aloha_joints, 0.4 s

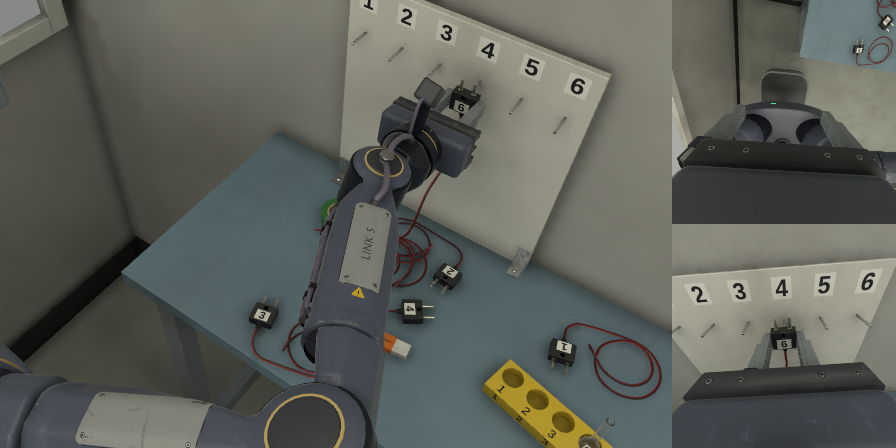R joints 66 56 78 91 -153 24 80, 685 -415 292, 99 -6 -15, -6 -100 2, 34. L joints -49 12 1 88 -13 95 51, 306 20 394, 0 0 -100, 0 -100 0, 110. Torso joints 510. Camera 8 -596 853, 57 30 -77, 51 -86 4
[-0.857, 0.218, 0.020, 1.536, -0.227, 1.659, 0.888, 1.00, 1.160, 0.978, 1.357, 1.595, -2.675, 0.423, 1.398, 0.31, 0.510]

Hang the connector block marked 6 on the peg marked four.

[-0.857, 0.218, 0.020, 1.536, -0.227, 1.660, 0.888, 1.00, 1.100, 0.991, 1.323, 1.518, -2.654, 0.401, 1.374, 0.00, 0.510]
